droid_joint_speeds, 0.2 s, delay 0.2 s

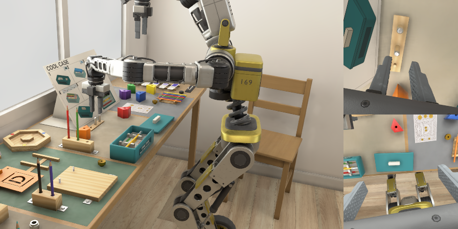R joints 145 11 -115 74 -36 98 -126, 402 -40 398, 0 0 -100, 0 -100 0, 110. L joints 91 18 -98 63 94 -84 -58, 556 111 79, 0 2 -100, -98 22 1, 28. Torso joints 362. Base. Camera 16 1530 654, 14 -92 -36, -98 -17 6

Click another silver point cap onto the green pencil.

[0.00, 0.00, 0.00, 0.00, 0.00, 0.00, 0.00, 0.00, -0.01, -0.01, 0.00, -0.02, 0.00, 0.00, -0.01, 0.74, 0.000, 0.000, 0.000, 0.00]
